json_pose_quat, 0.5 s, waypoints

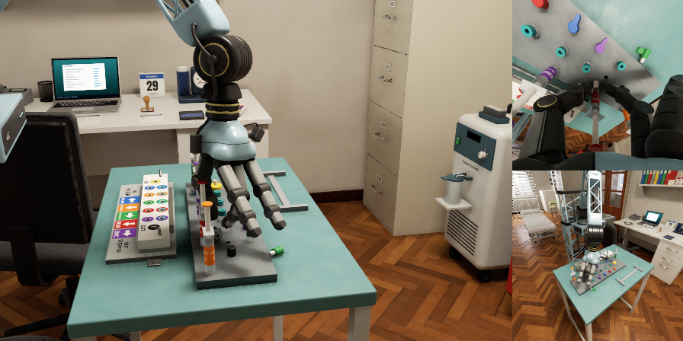R 567 -369 70, -7 -7 -99, 45 -89 3, 23, tips 0 -24 176, 30 122 160, 0 22 178, -30 125 157. Camera 395 -1228 466, 25 91 -34, 96 -27 -1
{"arm": {"position": [0.567, -0.369, 0.070], "rotation": [0.026, 0.971, 0.232, -0.043], "gripper": 0.023, "thumb": [0.000, -0.024, 0.176], "index": [0.030, 0.122, 0.160], "middle": [0.000, 0.022, 0.178], "ring": [-0.030, 0.125, 0.157]}}

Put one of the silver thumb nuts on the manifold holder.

{"arm": {"position": [0.554, -0.375, 0.042], "rotation": [0.027, 0.971, 0.234, -0.042], "index": [0.030, 0.126, 0.156], "ring": [-0.030, 0.124, 0.158]}}
